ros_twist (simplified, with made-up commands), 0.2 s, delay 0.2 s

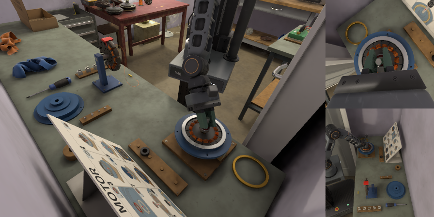R 522 189 125, 51 51 -69, 71 -70 0, 18. Base. Camera 943 213 547, -67 -29 -68, -44 89 5

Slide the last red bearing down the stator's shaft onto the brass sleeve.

twist: {linear: {x: 0.002, y: -0.007, z: 0.132}, angular: {x: 0.00, y: 0.00, z: 0.00}}
gripper: {position: 0.018}
cmd_vel: {linear: {x: 0.000, y: 0.000}, angular: {z: 0.00}}
